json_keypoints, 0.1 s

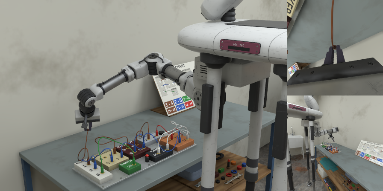R 775 234 124, 46 -27 -85, 50 87 0, 10. Base. Camera -566 1093 772, 70 -64 -30, -68 -73 -2
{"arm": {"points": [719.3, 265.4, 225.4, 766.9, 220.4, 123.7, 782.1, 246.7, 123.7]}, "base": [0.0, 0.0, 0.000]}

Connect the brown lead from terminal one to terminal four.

{"arm": {"points": [706.4, 263.1, 252.6, 730.5, 238.4, 137.2, 740.1, 256.1, 137.2]}}
